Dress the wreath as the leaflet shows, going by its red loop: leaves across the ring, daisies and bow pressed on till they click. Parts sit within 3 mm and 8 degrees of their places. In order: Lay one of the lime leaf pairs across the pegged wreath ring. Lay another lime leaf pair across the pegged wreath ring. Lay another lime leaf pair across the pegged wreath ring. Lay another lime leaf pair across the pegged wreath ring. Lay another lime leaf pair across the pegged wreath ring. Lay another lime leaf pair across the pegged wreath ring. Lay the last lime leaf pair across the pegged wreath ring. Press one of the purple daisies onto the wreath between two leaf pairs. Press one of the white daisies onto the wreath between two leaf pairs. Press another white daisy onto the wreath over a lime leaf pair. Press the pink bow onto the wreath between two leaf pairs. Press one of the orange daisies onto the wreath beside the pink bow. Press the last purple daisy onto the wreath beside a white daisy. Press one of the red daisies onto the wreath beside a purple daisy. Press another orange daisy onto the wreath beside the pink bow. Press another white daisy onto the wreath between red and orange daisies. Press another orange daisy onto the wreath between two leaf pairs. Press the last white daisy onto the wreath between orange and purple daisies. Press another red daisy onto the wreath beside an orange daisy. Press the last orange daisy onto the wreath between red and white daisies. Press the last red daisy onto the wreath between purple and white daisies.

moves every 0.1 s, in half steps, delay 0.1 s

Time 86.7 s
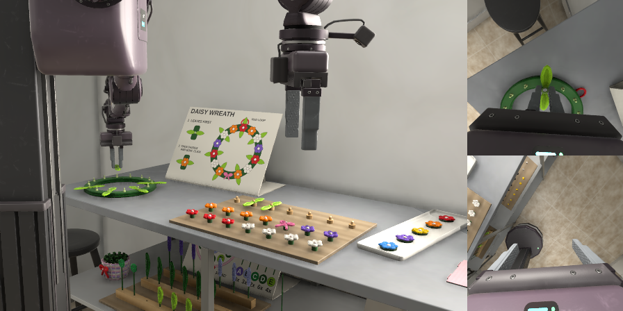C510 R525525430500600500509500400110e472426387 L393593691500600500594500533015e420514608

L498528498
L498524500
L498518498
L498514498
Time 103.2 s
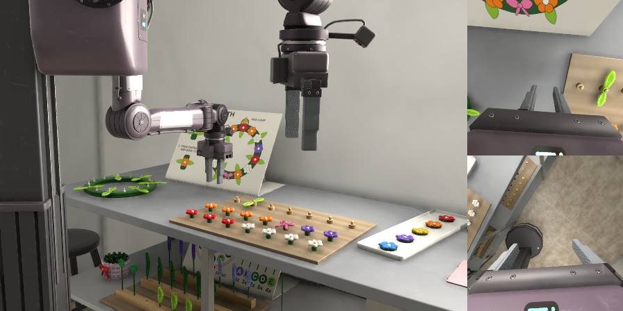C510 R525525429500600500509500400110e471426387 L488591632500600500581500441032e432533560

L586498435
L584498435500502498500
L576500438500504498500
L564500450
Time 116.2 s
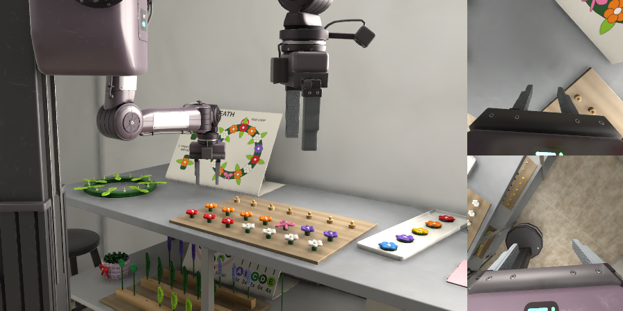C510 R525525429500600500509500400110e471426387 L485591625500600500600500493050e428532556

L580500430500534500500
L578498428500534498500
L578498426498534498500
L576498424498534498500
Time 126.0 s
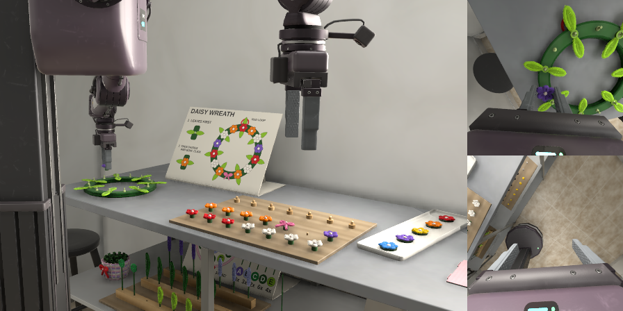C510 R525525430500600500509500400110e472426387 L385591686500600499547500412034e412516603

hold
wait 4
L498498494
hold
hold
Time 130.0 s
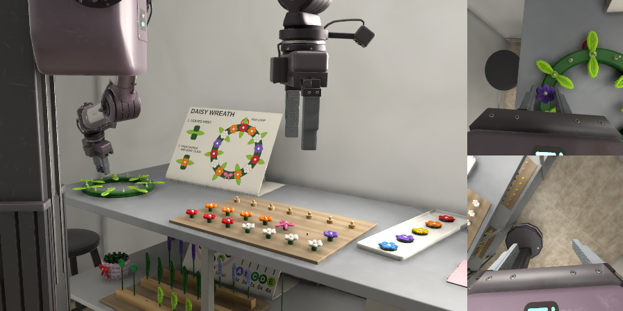C510 R525525430500600500509500400110e472426387 L382595686508593535581514443034e421525592

L496498500518472491500
L494496502520472491500
L496498500520472491500
L496498500518474491500
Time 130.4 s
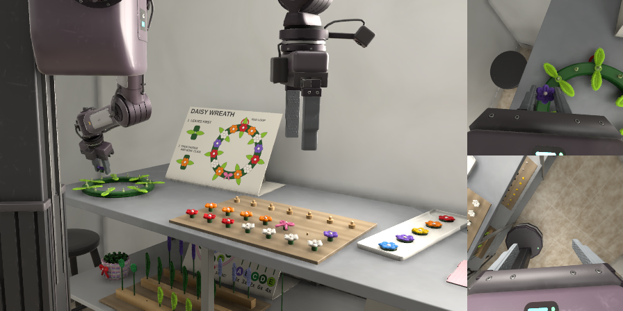C510 R525525430500600500509500400110e472426387 L381594686506586550592515464034e428527589

L496498500518472491500
L496502500518472493500
L496506500518472493500e526504489
L496506500520472491500e518504485
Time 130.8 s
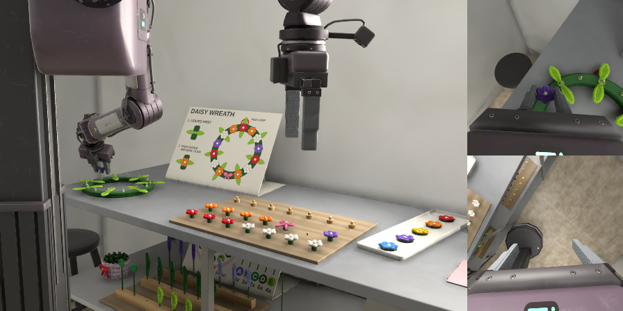C510 R525525430500600500509500400110e472426387 L381595686499577563599511489034e437528586

L496504500518474491500e513504482
L498504498510484494500
L498500500504496498500
hold
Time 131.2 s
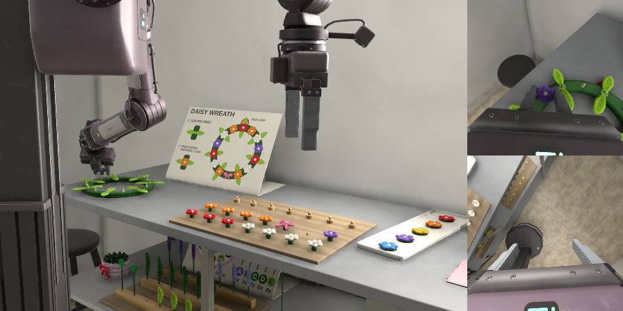C510 R525525429500600500509500400110e472426387 L381596686494572569600507502034e439529584

hold
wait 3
L498500502
hold
hold
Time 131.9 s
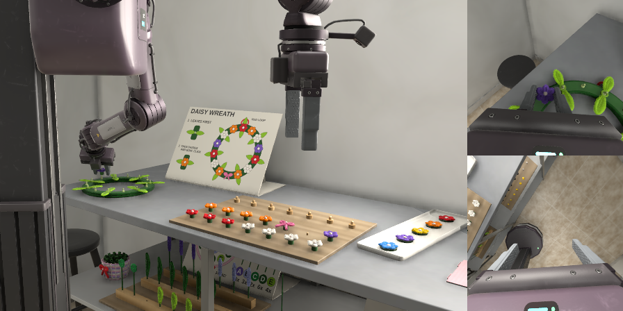C510 R525525430500600500509500400110e472426387 L380596687494572569600507501034e439529584

hold
L498502498
L496504494e492506490
L496504494
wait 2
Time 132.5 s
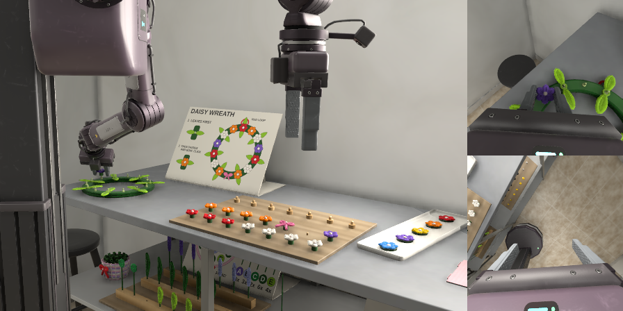C510 R525525429500600500509500400110e471426387 L380596686494572569600507501034e438529583

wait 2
L500502500500500500490
Le490502492
L498504500
L498506500e486504492
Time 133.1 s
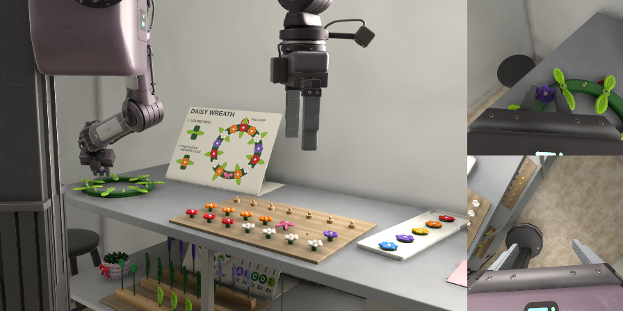C510 R525525430500600500509500400110e472426387 L380597686494572569600507501034e436529582

L498506500e486504492
L498504500500500500516e488502492
L498502500
hold
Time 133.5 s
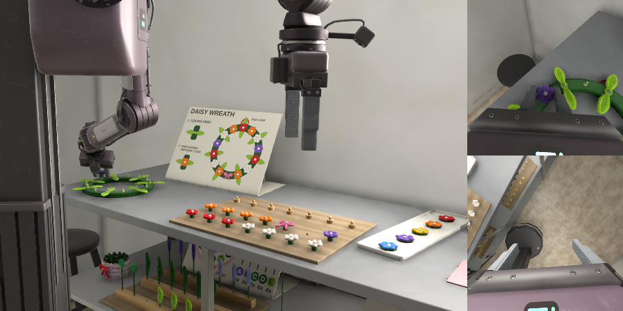C510 R525525429500600500509500400110e472426387 L380598686494572569600507502034e434530580

hold
L500498500
L500492500
L498486498498500500500e494504490
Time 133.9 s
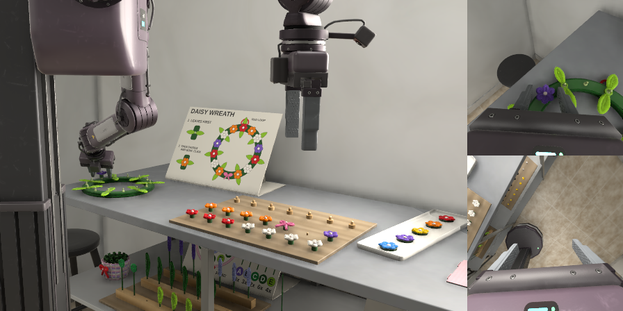C510 R525525429500600500509500400110e472426387 L380598686494572569600507502050e434530580

L498486498486500498500e482502491
L498488498474500497500e476498505
L498488498468500497500
L498490498466500495500
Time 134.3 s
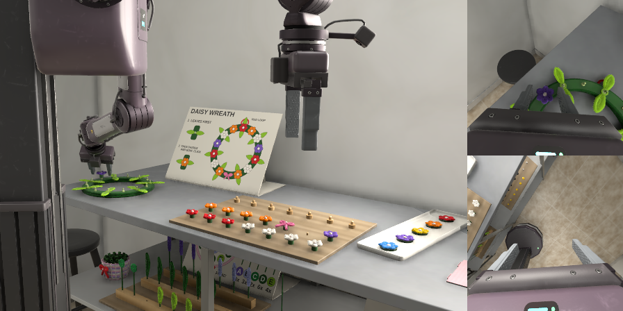C510 R525525429500600500509500400110e472426387 L380595686495580559600506501050e430530581

L500490498466500495500
L500488496466500497500
L500488494466500497500
L498488494466500497500
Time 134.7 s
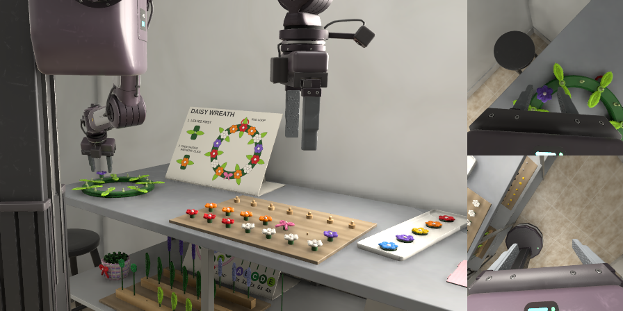C510 R525525430500600500509500400110e472426387 L381593685497593537600504499050e423527588

L498488496466500497500
L500490496466500497500
L500496496466500497500
L498498496468500497500
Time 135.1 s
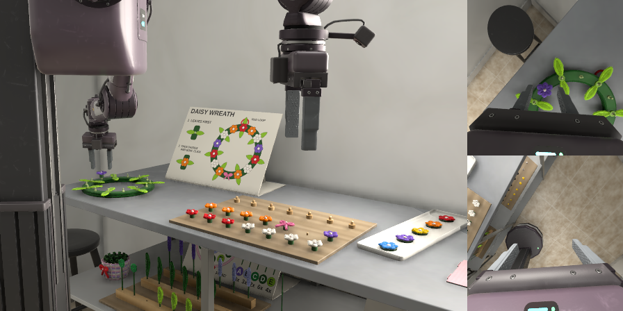C510 R525525430500600500509500400110e472426387 L381591684499599512600501499050e416521598

L498498496480500497500
hold
hold
hold
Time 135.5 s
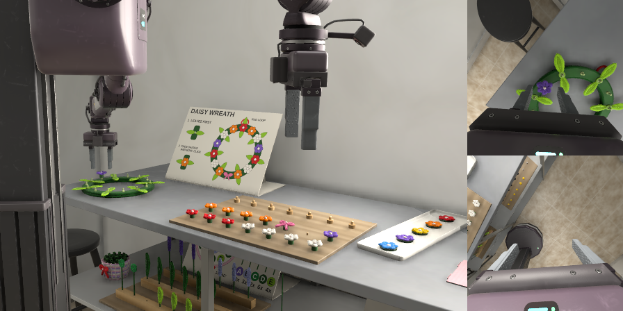C510 R525525430500600500509500400110e472426387 L381591684500600499600500499050e414517602

hold
hold
L498498500500508500500
L498498500500516500500
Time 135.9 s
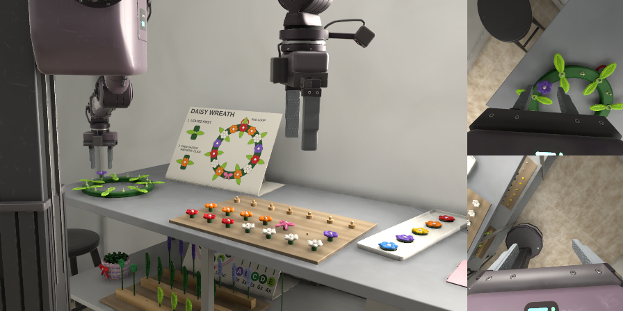C510 R525525430500600500509500400110e472426387 L381591684500600500600500498050e414517602

L498498498502526500500
L500498498502534500500
L498498498500536500500
L498500498500538498500
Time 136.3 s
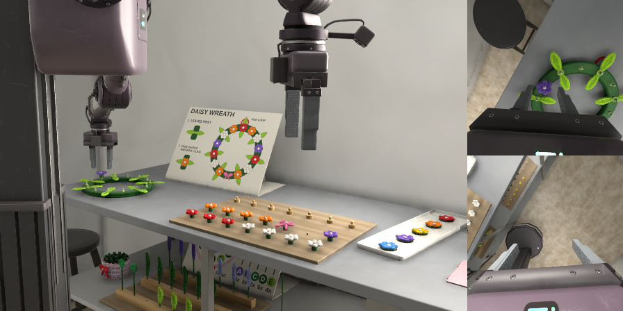C510 R525525430500600500509500400110e472426387 L381591684500600500598500480050e413517602

L498500498500538498500
L498498498500538500500
L498498498500538500500
L498498498500536500500
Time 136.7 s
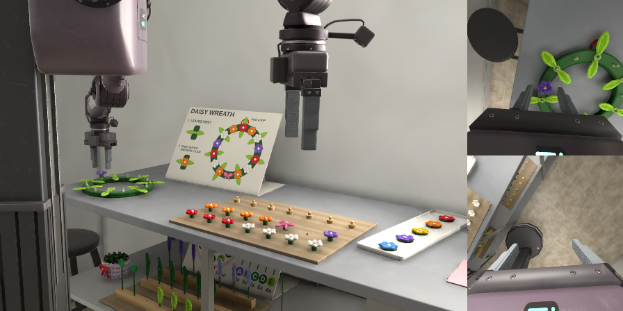C510 R525525430500600500509500400110e472426387 L381591684500600500586500450050e411516602

L498498500500536500500
L500498500500538500500
L500498498500538498500
L498500498500536498500
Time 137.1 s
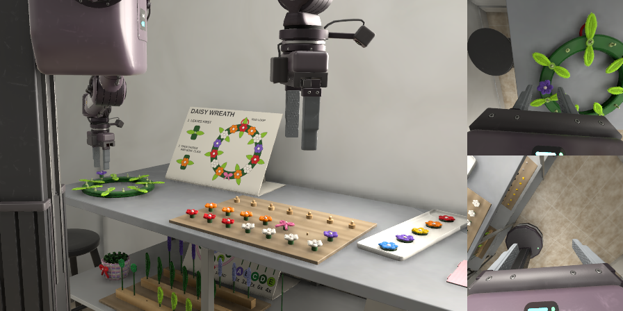C510 R525525430500600500509500400110e472426387 L381591684500600500568500427050e409515603

L498500498502530500500
L498498498500524500500
L498498498500516500500
L498498500500510500500
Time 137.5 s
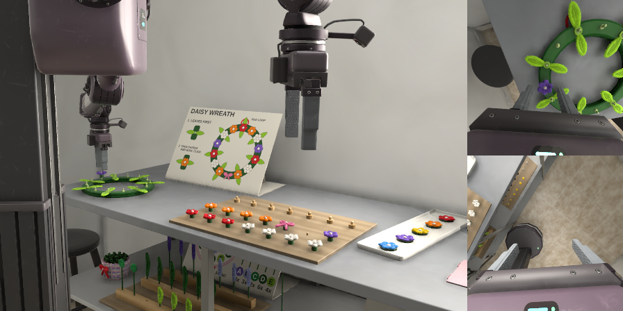C510 R525525430500600500509500400110e472426387 L381591684500600500551500414050e407514603

hold
hold
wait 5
L498498496
hold
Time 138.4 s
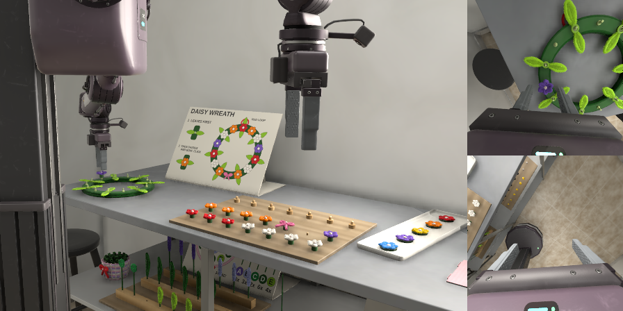C510 R525525430500600500509500400110e472426387 L381591684500600500549500413050e407514603

hold
hold
L498508498500498500500
L498516496
L498520496502498500500
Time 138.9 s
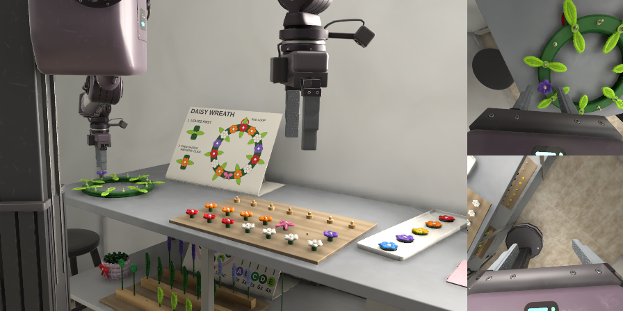C510 R525525430500600500509500400110e472426387 L381592683500600500550500413050e407514603

L498524498
L498522498500498500500
L498514498
L498506498
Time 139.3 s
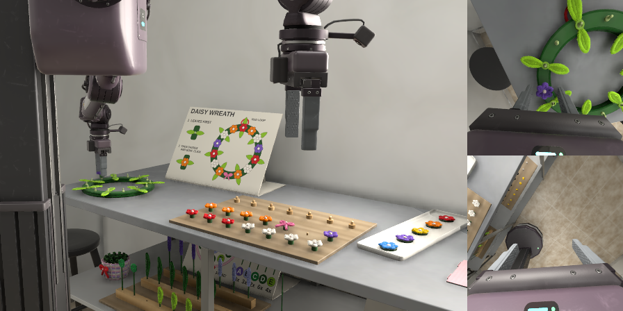C510 R525525430500600500509500400110e472426387 L381597683500600500551500414050e406513604

L498502500
hold
hold
L500500498500500500479
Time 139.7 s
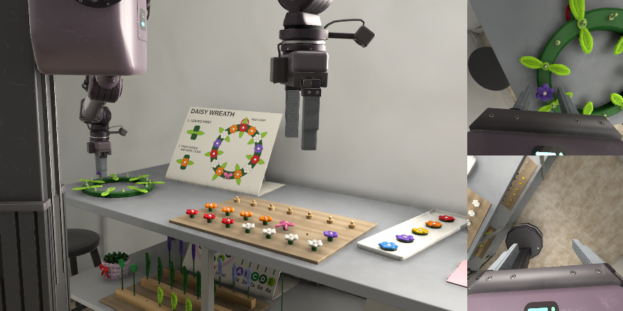C510 R525525430500600500509500400110e472426387 L381598683500600500551500414050e406512604

hold
hold
L498498498
hold
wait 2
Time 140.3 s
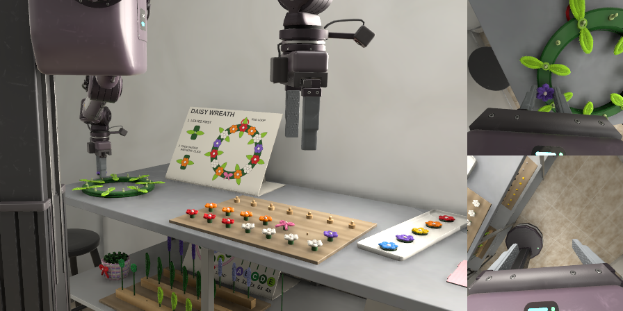C510 R525525430500600500509500400110e472426387 L381598683500600500551500414032e406513604

L498498498500500500495
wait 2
L498502498500506498504
L500506498500512498500
L500506498500508500500
L498504498
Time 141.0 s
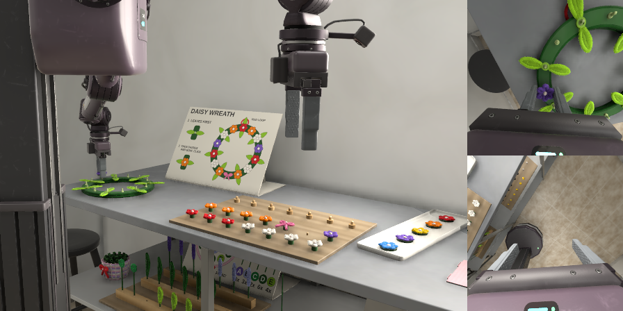C510 R525525430500600500509500400110e472426387 L381598683500600500547500412032e406512605

hold
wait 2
L498498498
L498494498
L498492498
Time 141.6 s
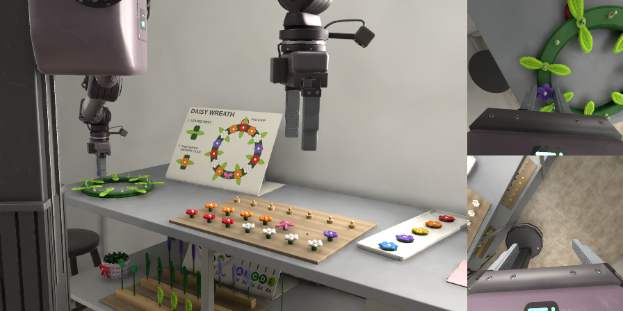C510 R525525430500600500509500400110e472426387 L381598683500600500546500411032e406512604

hold
L500496498
hold
hold
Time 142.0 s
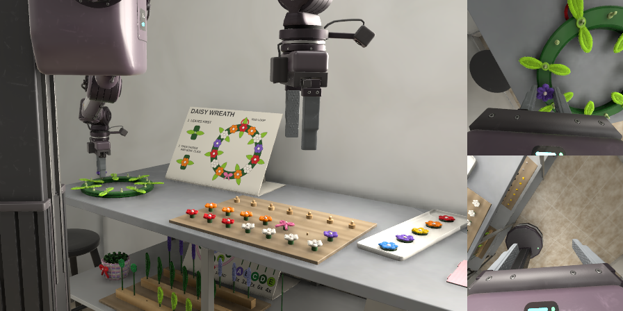C510 R525525430500600500509500400110e472426387 L381598683500600500546500411032e406513604

hold
L498500498
L498504498
L500504498
L500502498500500500514
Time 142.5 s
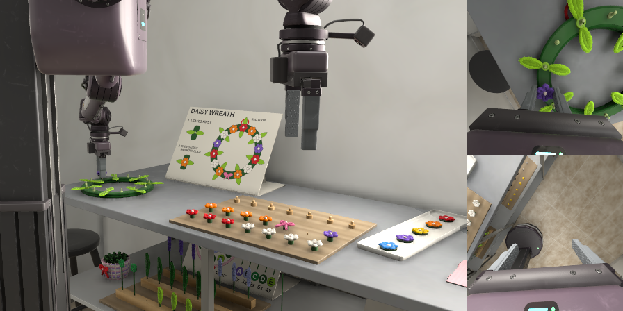C510 R525525430500600500509500400110e472426387 L381598683500600500546500411032e406512605

L500504498500500500510
hold
hold
L498496500
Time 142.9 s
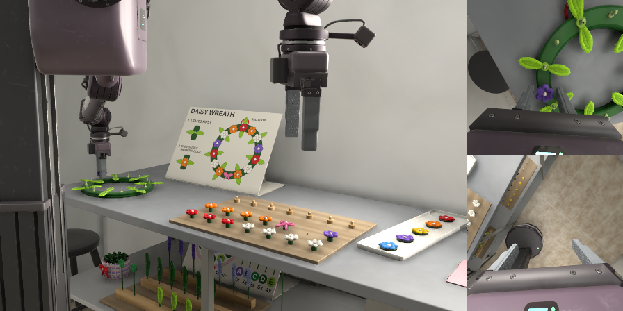C510 R525525430500600500509500400110e472426387 L381599683500600500546500411046e406512605

L498480498
L498466498
L500464496
L508470496500500500508
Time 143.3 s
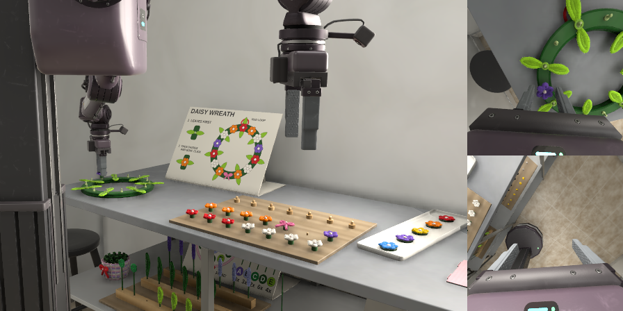C510 R525525430500600500509500400110e472426387 L381596683500600500546500411042e406513603

L528482495500496500500
L548490493500494500500
L574494488500490500500
L595498481500488500500
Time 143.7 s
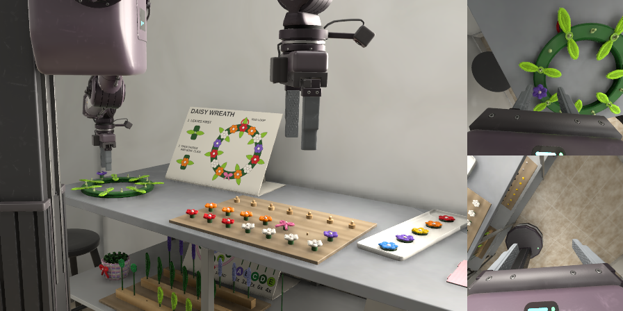C510 R525525430500600500509500400110e472426387 L387591682500600500548500412050e410517600

L605500477500486498500
L605498475500486498500
L603498471500488500500
L601500469500488500500
